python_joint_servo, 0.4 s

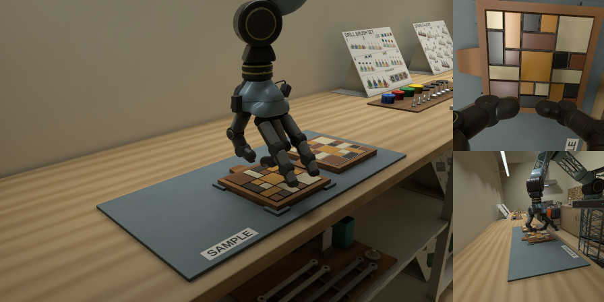R joints 21 47 38 103 -40 45 -126, 719 74 72, -1 0 -100, -96 28 0, 18, tips 0 -23 158, 30 116 164, 0 19 160, -30 113 166. Torso joints 556. Camera 378 738 376, 50 -79 -35, -85 -52 -3
arm.servo_j([0.373, 0.813, 0.666, 1.802, -0.693, 0.782, -2.199])
arm.gripper.move(0.018)
arm.move_thumb(0.000, -0.023, 0.158)
arm.move_index(0.030, 0.116, 0.164)
arm.move_middle(0.000, 0.019, 0.160)
arm.move_ring(-0.030, 0.113, 0.166)
torso.move(0.556)

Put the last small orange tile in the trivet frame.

arm.servo_j([0.513, 0.671, 0.764, 1.836, -0.589, 0.887, -2.321])
arm.gripper.move(0.046)
arm.move_thumb(0.000, -0.036, 0.159)
arm.move_index(0.030, 0.124, 0.157)
arm.move_middle(0.000, 0.033, 0.160)
arm.move_ring(-0.030, 0.123, 0.158)
